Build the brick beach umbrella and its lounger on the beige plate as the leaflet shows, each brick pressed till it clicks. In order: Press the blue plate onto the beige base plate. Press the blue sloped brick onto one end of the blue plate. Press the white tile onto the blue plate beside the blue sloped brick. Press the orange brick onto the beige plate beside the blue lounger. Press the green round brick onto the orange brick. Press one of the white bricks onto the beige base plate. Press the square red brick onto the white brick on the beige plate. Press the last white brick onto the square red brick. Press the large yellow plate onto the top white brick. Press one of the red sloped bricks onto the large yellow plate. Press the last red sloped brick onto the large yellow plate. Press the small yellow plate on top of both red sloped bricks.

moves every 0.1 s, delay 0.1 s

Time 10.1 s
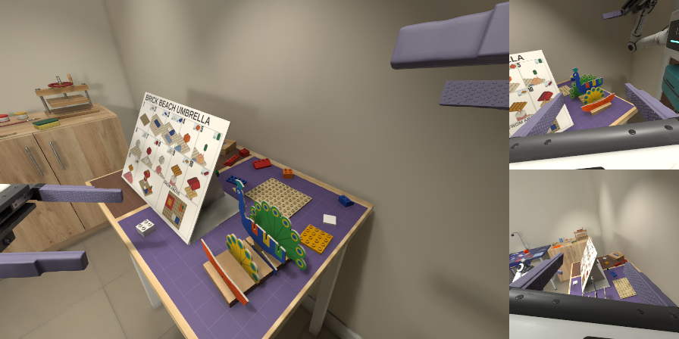C531 R537506303439515578577533555128e622557258 L443559313597516516517496402128e386596245 E506531

hold
B500500503
B500500512
B500500525
L499500500 B500500537
R499500500 B500500548
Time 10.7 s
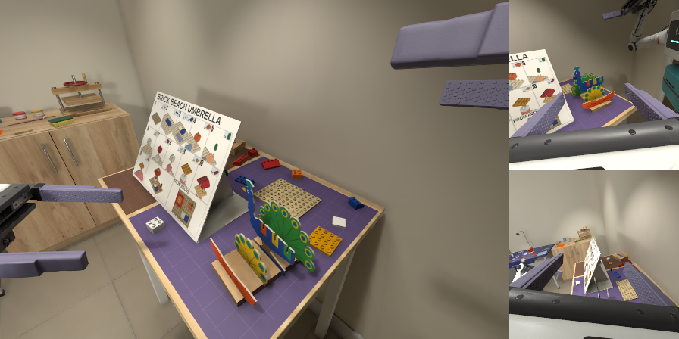C531 R537506303439515578577533555128e622557256 L443559313597517516517496402128e387596247 E506531

B500500557
R499500500 L499500499 B500500565
B500500570
B500500574
B500500576
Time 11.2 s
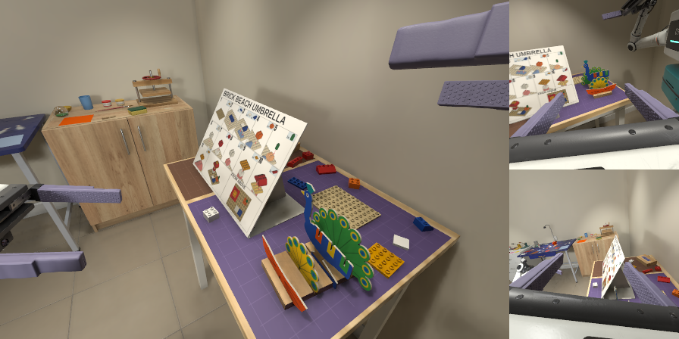C531 R536506303439515577577533555128e623557254 L443559313597517516517496402128e387596248 E506531

B500500576
R500500500 B500500573
B500500568
B500500562
B500500554
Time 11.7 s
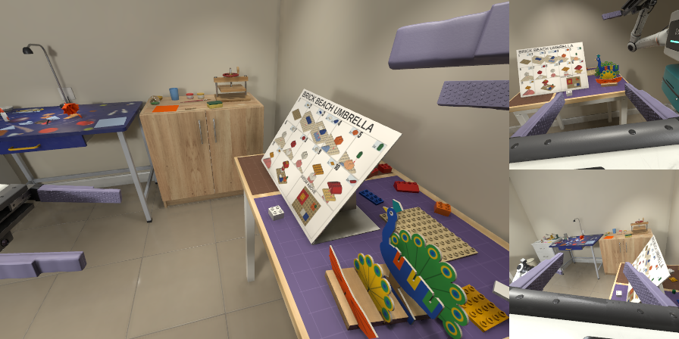C531 R536506304439515577577533555128e623557255 L443559313597516517517496402128e387596247 E506531

B500500544
L501500501 B500500532
R501500500 B500500521
hold
R501500500 L501500500
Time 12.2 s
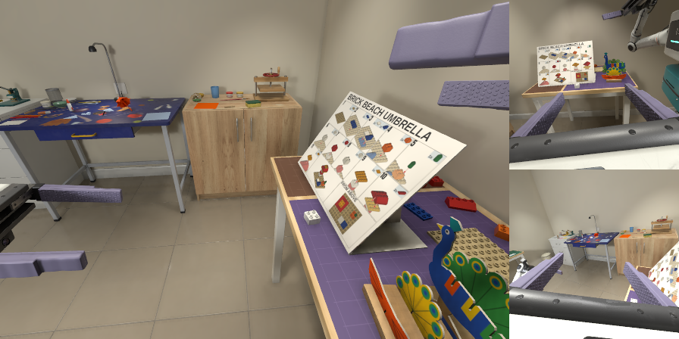C531 R536506304439515578577533555128e622557257 L443559313597516517517496402128e386596245 E506531

hold
hold
hold
E493500
E472500
E440501
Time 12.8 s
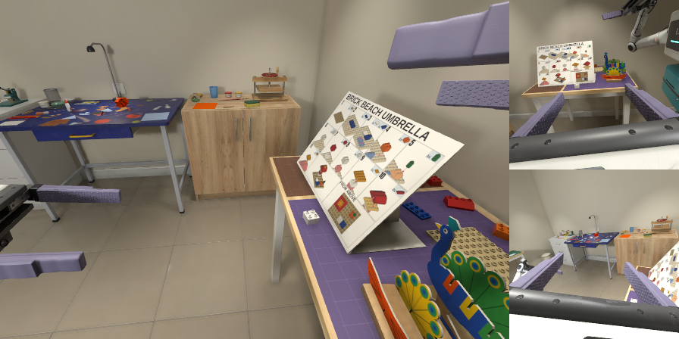C531 R535506304437515577576533556128e621557260 L442559313597517518519496402128e386596243 E506531

E408502
E386502
E380502
E391502
E419502
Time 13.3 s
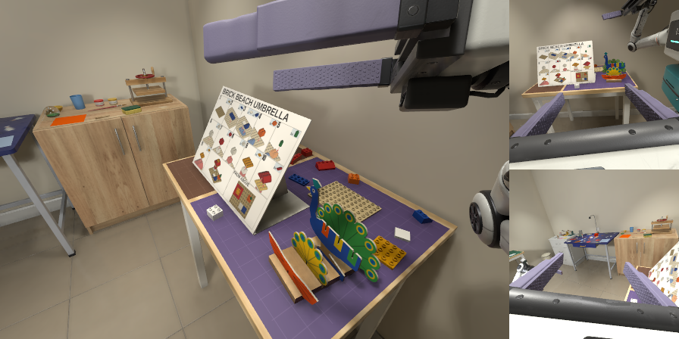C532 R493506312408515535538533586128e589557317 L408559273575517564565496424128e394596185 E476532

hold
hold
hold
hold
hold
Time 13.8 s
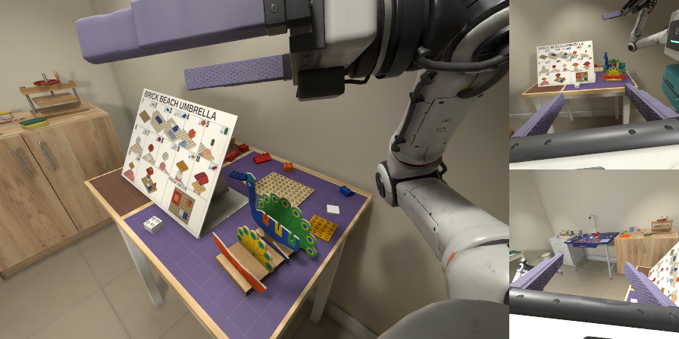C532 R475506309402515514518533593128e568556334 L400559252559517579580496440128e406595163 E463532

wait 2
R501497512500500498460
R501494526500501496460
R500496539500501492460
R500501548499502489460
R501507554499503486460
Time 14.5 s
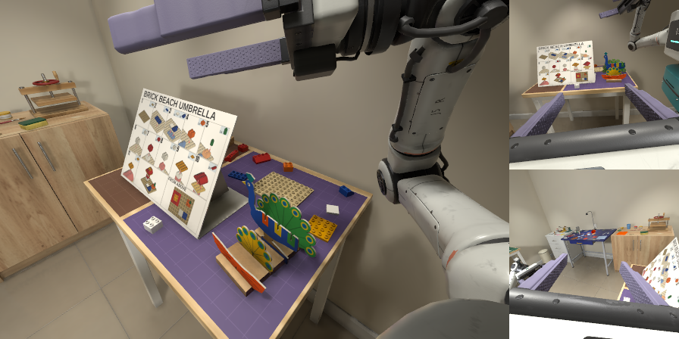C532 R475504319403521515521532592100e569554335 L400559252559517579580496440128e406595163 E463532

R502513556499503484464
R506517556499504483500
R510520555499504483500
R515520554500503483500
R518520554500503484500
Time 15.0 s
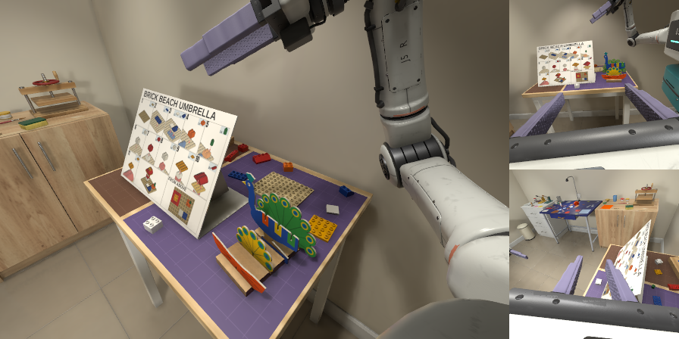C532 R478511349415549518534526590048e568546336 L400559252559517579580496440128e406595163 E463532

R519520553499503484500e499481501 Le500500500
R518522553499503484500e496478500
R515522554500502484500e491474501
R510524553500502483500e480473502
R503527552500502483500
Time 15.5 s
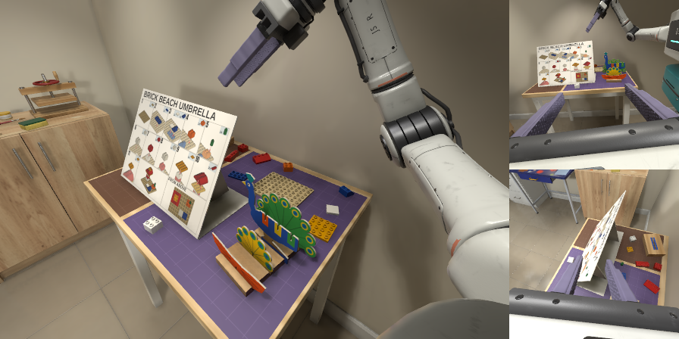C532 R487523378434573519543516589048e565535337 L400559252559517579580496440128e406595163 E463532

R496532547500502483500
R493541539501502485500
R491548531501501488500
R492554523501501492500
R492557516501501494500
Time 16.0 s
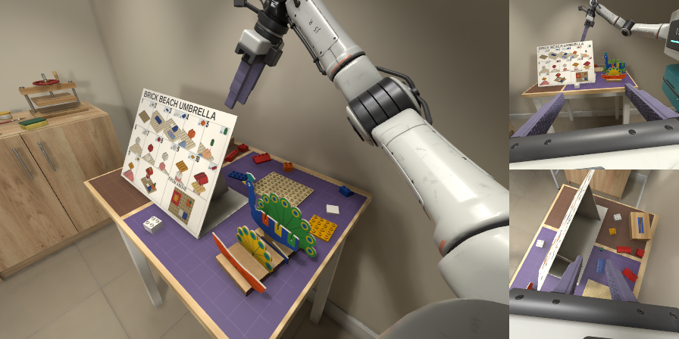C532 R486543401457589518547505588048e548526337 L400559252559517579580496440128e406595163 E463532

R495559512501501495500
R496558508501501497500
R497556505501500498500
R498552503500500499500
R499544501
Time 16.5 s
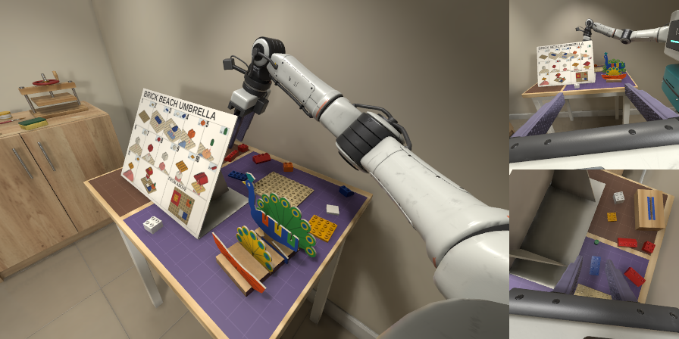C532 R483575407465592519548500588048e548541338 L400559252559517579580496440128e406595163 E463532

R500535500
R500522500
R500512500
R500505500
hold
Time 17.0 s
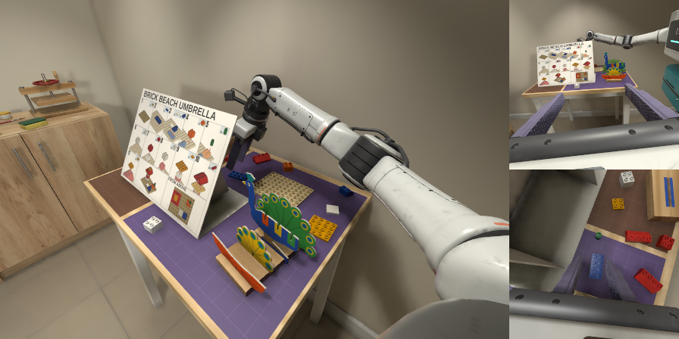C532 R483591407465592519548500587048e551549338 L400559252559517579580496440128e406595163 E463532

hold
R501506504
R502512508
R501515507
R500513503
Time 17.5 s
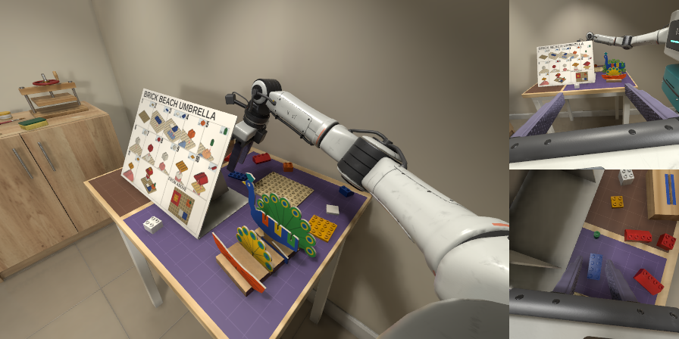C532 R484594409465592519549500587048e550550338 L400559252559517579580496440128e406595163 E463532

R500512501
R501512501
R501509501
R500506500
R500503500
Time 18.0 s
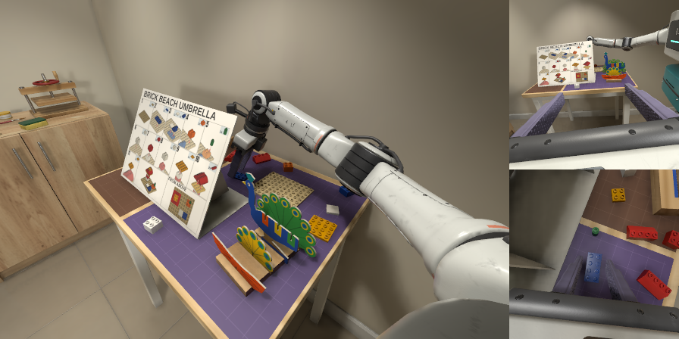C532 R484601410465592519548500587048e550552337 L400559252559517579580496440128e406595163 E463532

hold
R500500500
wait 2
R500501500
R500502500
R500502500
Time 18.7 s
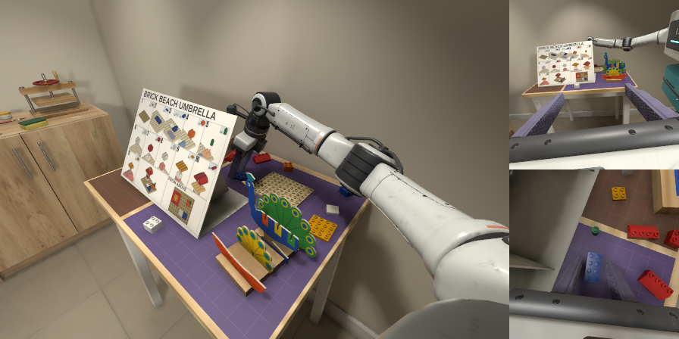C532 R484602410465592519549500587048e550553337 L400559252559517579580496440128e406595163 E463532

hold
hold
R500500500500501499460
R500500500500501499460
R500500500500500500460
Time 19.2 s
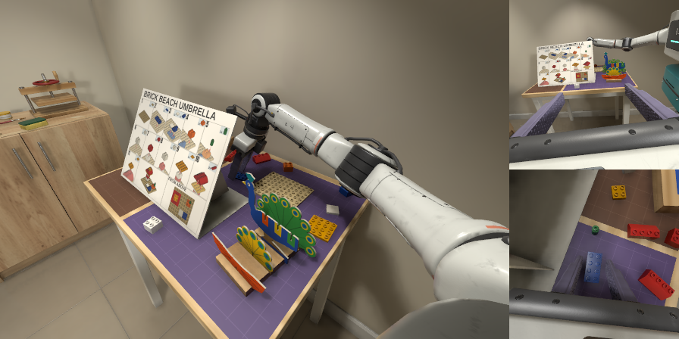C532 R484602410466592519549500587048e550553337 L400559252559517579580496440128e406595163 E463532

R500500500500500500460
hold
hold
R500499500
R500494500
R500487500
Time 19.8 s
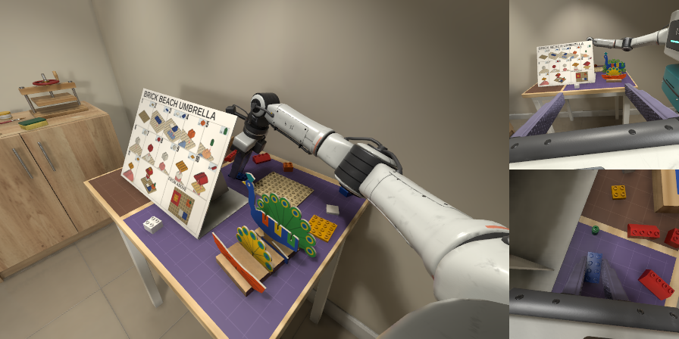C532 R484602410466592519549500587030e550553337 L400559252559517579580496440128e406595163 E463532

R500481500
R500479500
R500483500
R500491500
R500497500
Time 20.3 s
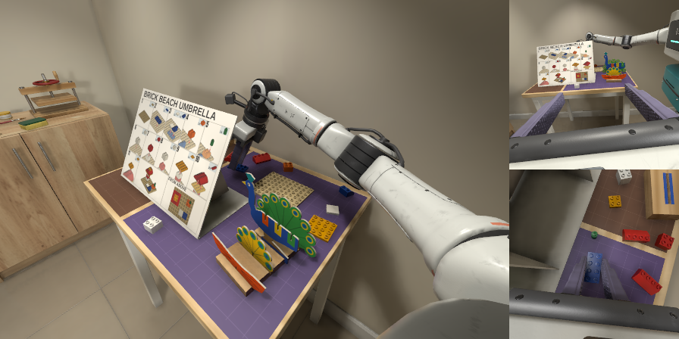C532 R484593410466592519549500587030e549549338 L400559252559516579580496440128e406595163 E463532

R500499500
hold
hold
hold
R500497500 L500497500
R500492500e500495500 L500492500e500492500
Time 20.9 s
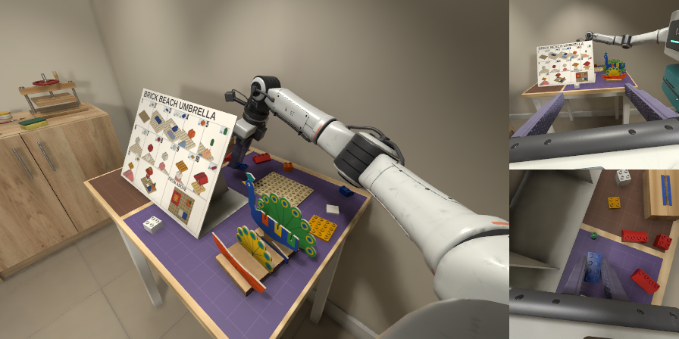C532 R484592410466592519549500587030e549548338 L400559252559517579580496440128e406595163 E463532

R500486500e501489500 L500486500e501485500
R500482499e501483500 L500482500e501481500
R500478500e500479500 L500478500e499479500
R500475501e500477500 L500475500e497477500
R500477500e500479500 L500477500e499479500
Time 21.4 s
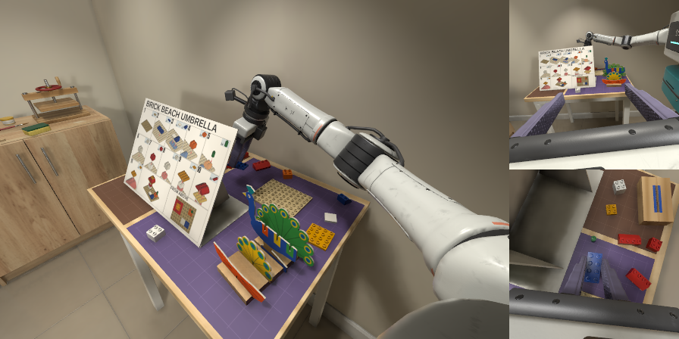C532 R484591410466592519549500587030e549550338 L400558252559516579580496440128e405596163 E463532

R500479500e500480500 L500479500e500479500
R500479500e501479500 L500479500e500479500
R500479500e501479500 L500479500e500479500
R500481500e501481500 L500480500e501480500
R500481500e501481500 L500480500e501480500
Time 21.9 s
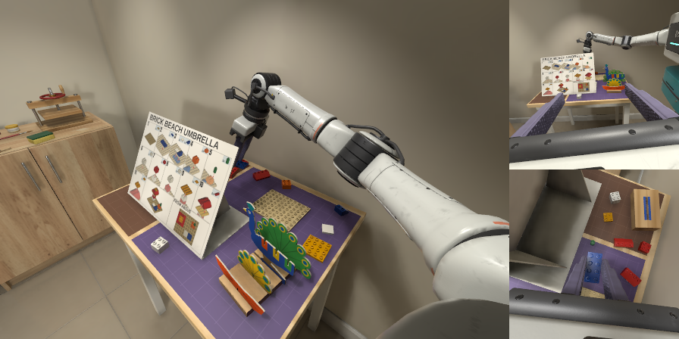C532 R484590410466592519549500587030e549549338 L400557252559517579580496440128e405596163 E463532

R499479500e500480500 L500480500e500480500
R500480500e500480500 L500481500e501481500
R500480500e501480500 L500479500e500480500
R500481500e501481500 L500481500e501480500
R500480500e501480500 L500480500e501480500
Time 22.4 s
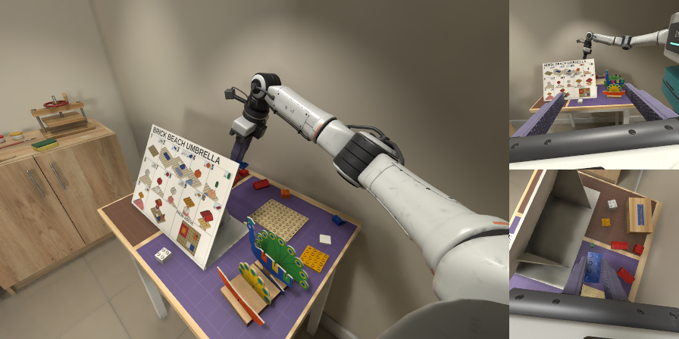C532 R484590410466592519549500587030e549549338 L400557252559517579580496440128e405596163 E463532

R500480500e501480500 L500480500e501480500
R500479501e500480500 L500479500e500479500
R500479500e500480500 L500479500e500479500
R500480500e501480500 L500481500e501480500
R500484500e502482500 L500484500e503482500
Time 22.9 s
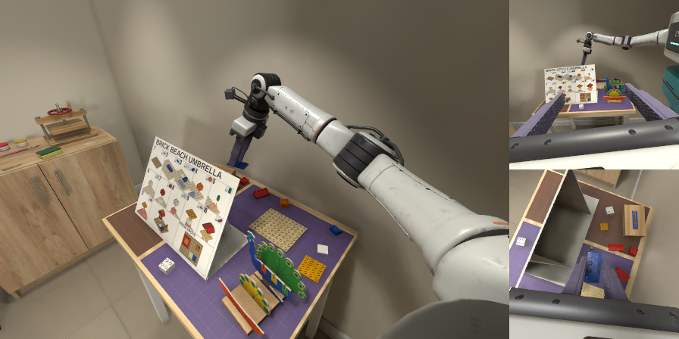C532 R484591410466592519549500587030e548549338 L400557252559517579580496440128e405596163 E463532

R500489500e502487500 L500489500e503486500
R500495500e501494500 L500495500e502493499
hold
hold
hold
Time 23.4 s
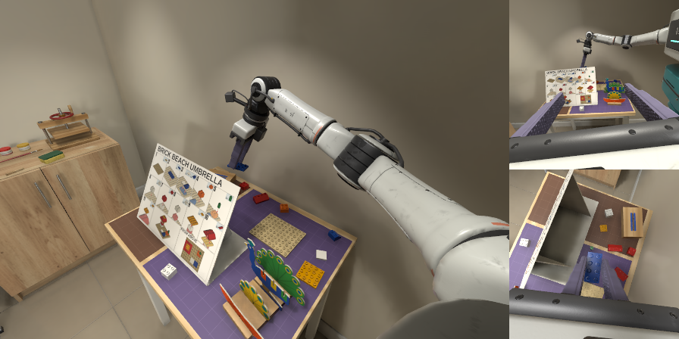C532 R484592410466592519549500587030e549549338 L400559252559517579580496440128e406595163 E463532

hold
R507508494
R516518486500501500500
R526525478500504501500
R533528471500506501500
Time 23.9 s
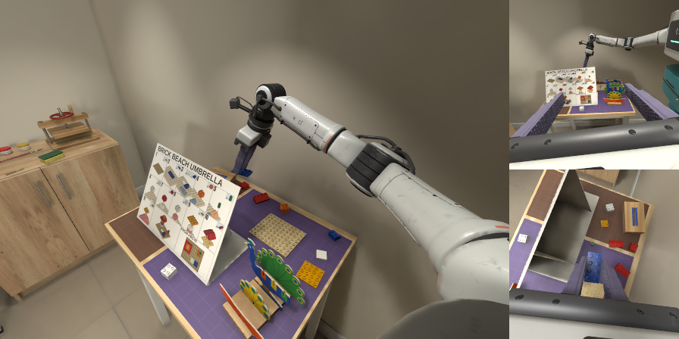C532 R489597406467592521551499586030e555553337 L400559252559516579580496440128e406595163 E463532

R537528466499506501500
R540528463499507501500
R541529463499508500500
R539532465499507500500
R530542472499506500500
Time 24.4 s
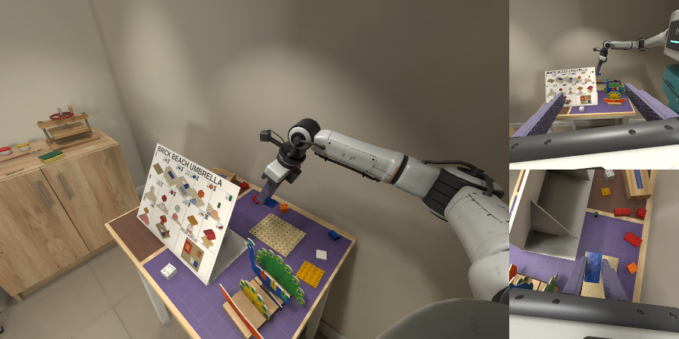C532 R509613387469592526562499578030e587559326 L400559252559516579580496440128e406595163 E463532

R520551481499504500500
R511552490499502500500
R505547496
R502536499
R501524500
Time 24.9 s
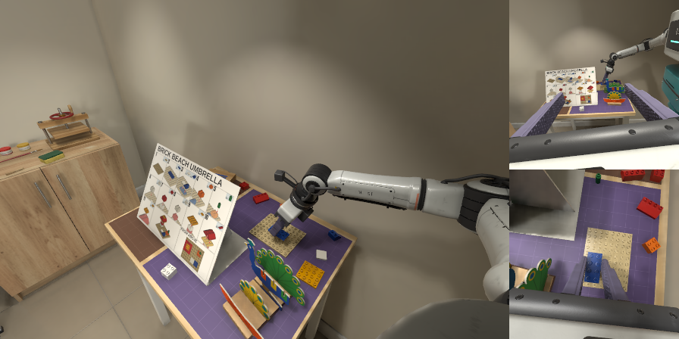C532 R517639380470592526566500575030e597560319 L400559252559517579580496440128e406595163 E463532

R500513500
R500506500
R500503500
hold
hold
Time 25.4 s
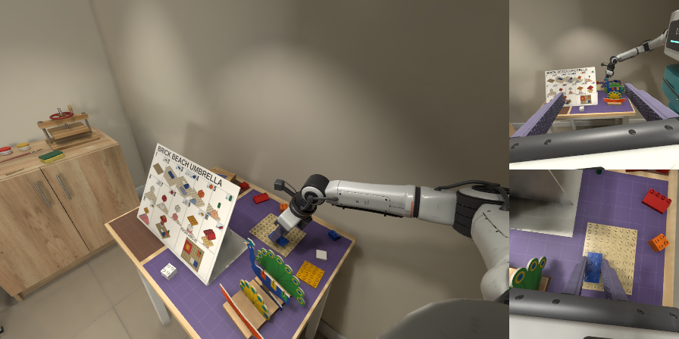C532 R517645380470592526566500575030e596563319 L400559252559517579580496440128e406595163 E463532

hold
R501502500500501500500
R503505500
R503506500
R503505500
R501505500
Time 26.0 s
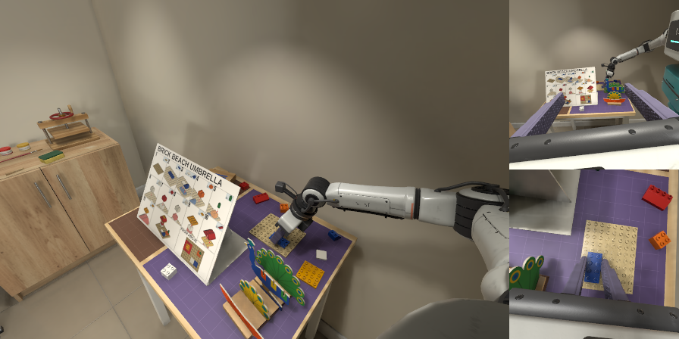C532 R519647380470592526567500574030e596563319 L400559252559517579580496440128e406595163 E463532

R500505500
R499503501
R498501501
R499501499
R501501497
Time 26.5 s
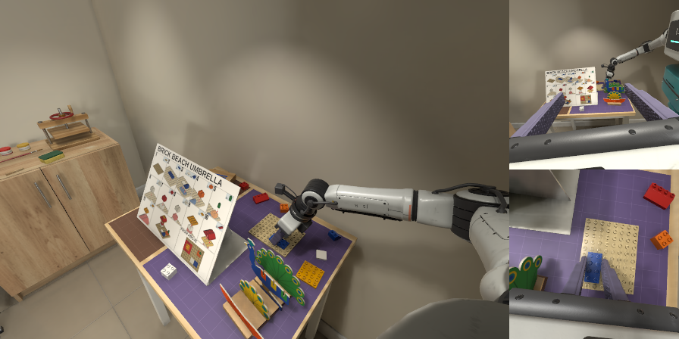C532 R518648380471592526567500574030e595564319 L400559252559517579580496440128e406595163 E463532

R503501499
R503501502
R502504501
R500506499
R500509498
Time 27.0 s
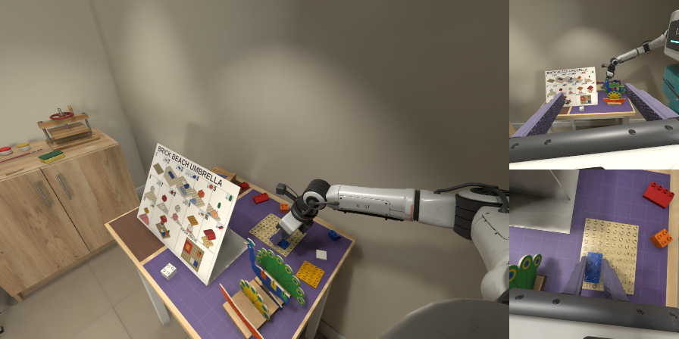C532 R519648380470592527567500574030e596564319 L400559252559516579580496440128e406595163 E463532

R501512498499500499500
R502514497498500499500
R502517496
R503519496498500498500
R503519495
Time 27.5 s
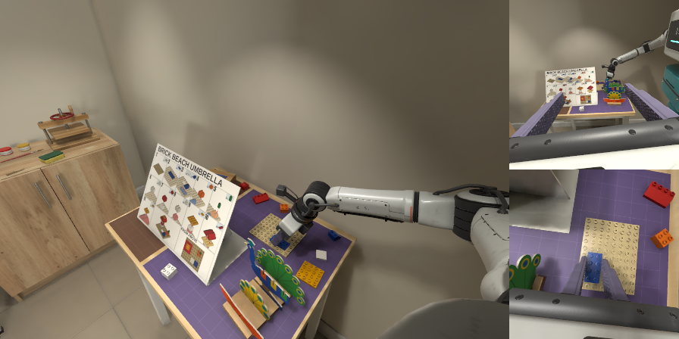C532 R519649380470591527567500574031e596564319 L400559252559516579580496440128e406595164 E463532

R503520495497500498500
R503518495
R501510497498500499500
R500502499499500499500
R499500499499500500500
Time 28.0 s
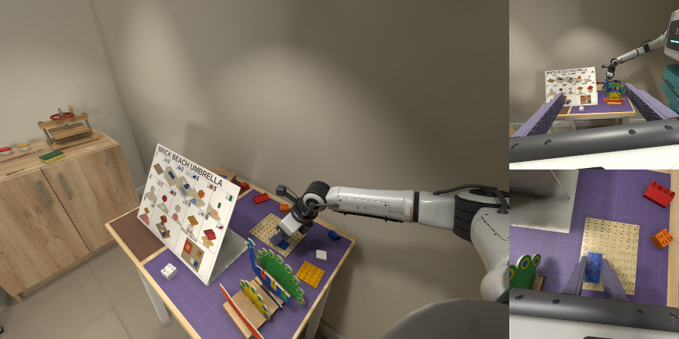C532 R519649380470592527567500574030e596564319 L400559252559516579580496440128e406595163 E463532

hold
hold
R499500500500500500500
hold
hold
R500500500500500500518
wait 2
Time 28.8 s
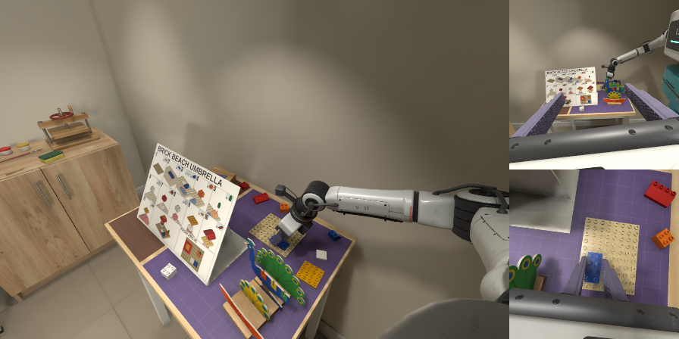C532 R519649379471592527567500574030e596564319 L400559252559517579580496440128e406595163 E463532

hold
hold
hold
R500498501
R501491501500501500500
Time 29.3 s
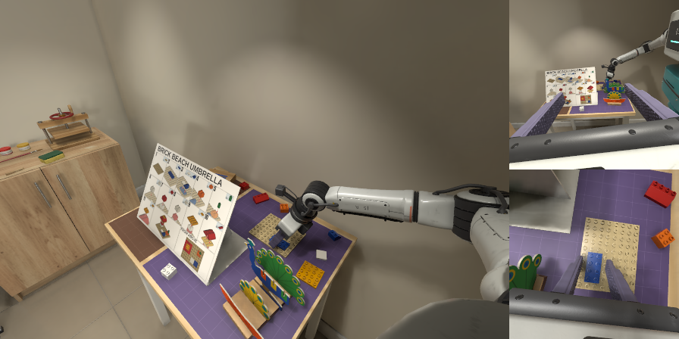C532 R519649379471592526567500574048e596564318 L400559252559517579580496440128e406595163 E463532

R502483500500504500500
R505477500500510500500
R511475502500516500500
R518479503499522500500
R522485503499527500500
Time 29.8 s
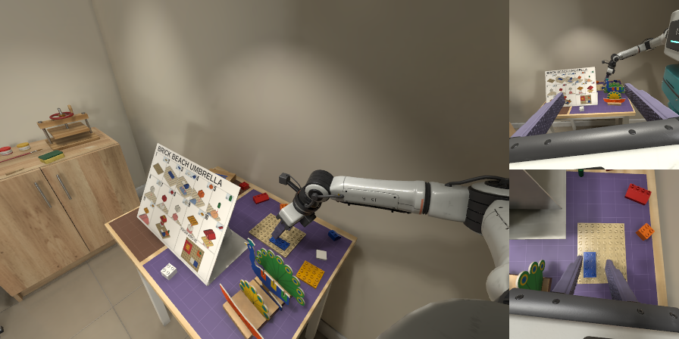C532 R522638380476592532580500561048e599560318 L400559252559516579580496440128e406595163 E463532

R524492504500528500500
R526496504500528500500
R527498503499529500500
R528498504499529500500
R528499504499528500500
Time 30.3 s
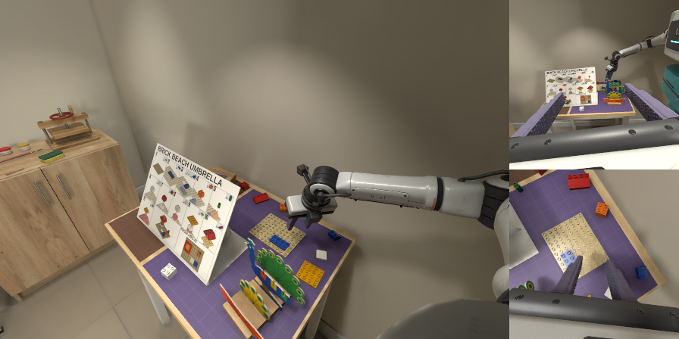C532 R536635382495592538599501511048e601556317 L400559252559516579580496440128e406595163 E463532

R528499504499528499500
R528499504500529499500
R527498504500529500500
R528498504500528500500e497499503
R528498504499528500500
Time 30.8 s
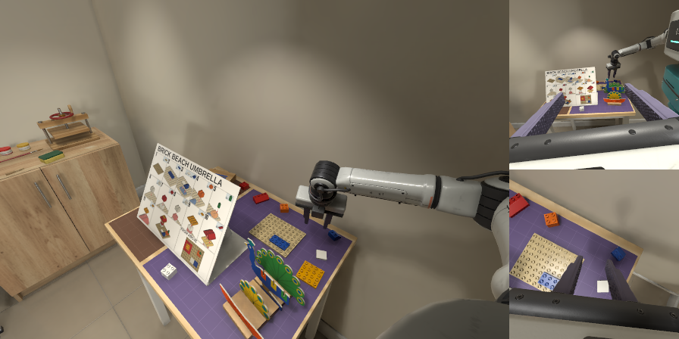C532 R552634384515593535591501458048e601557317 L400559252559516579580496440128e406595163 E463532

R528499504499528500500
R526502504500528500500
R525506504500527500500
R523510503500524500500
R516517502500518500500
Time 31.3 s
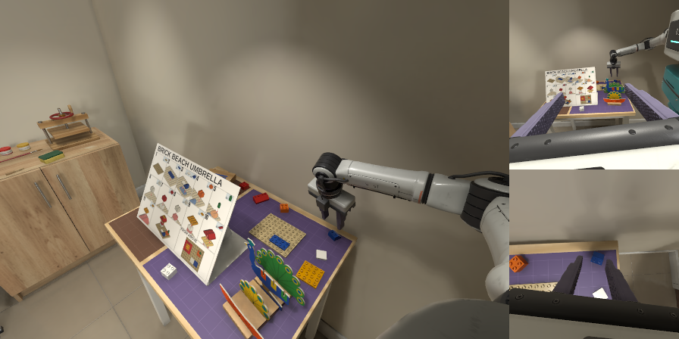C532 R566635386530593521557500418048e598559319 L400559252559517579580496440128e406595163 E463532

R511522501500512500500
R505519501500506500500
R501511501
R500505500
hold
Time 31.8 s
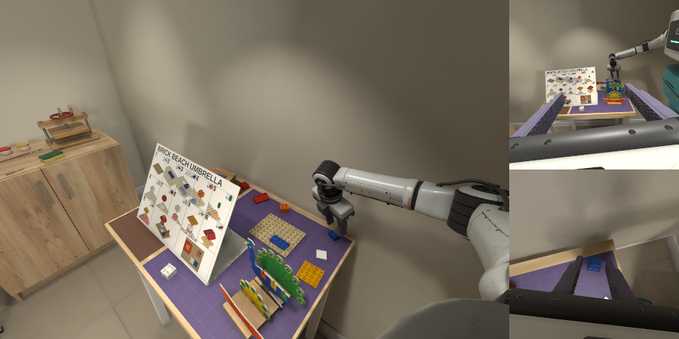C532 R570644387533593516544500410048e595563319 L400559252559517579580496440128e406595163 E463532

hold
hold
R501505500
R501511500
R501514500
R501513501
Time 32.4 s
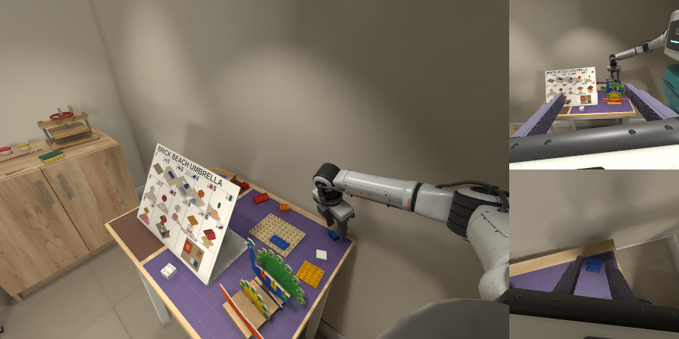C532 R571646387533593516544500410048e595564319 L400559252559517579580496440128e406595163 E463532

R500510500
R500506500
hold
R500501500
hold
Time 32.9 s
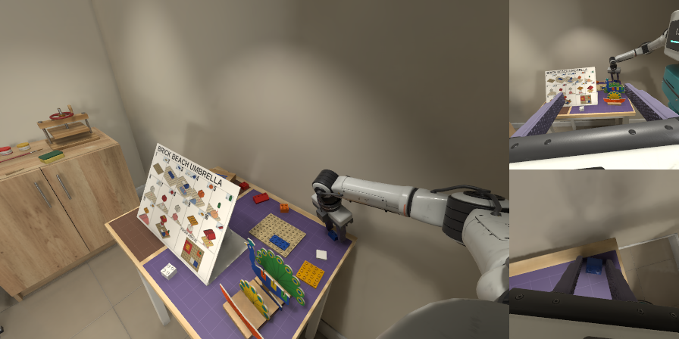C532 R571651387533593516544500410048e594566319 L400559252559517579580496440128e406595163 E463532

hold
R500500500500500500460
R500500500500500500460
R500500500500500500460
hold
R500500500500500500460
R500500500500500500469
R500498500
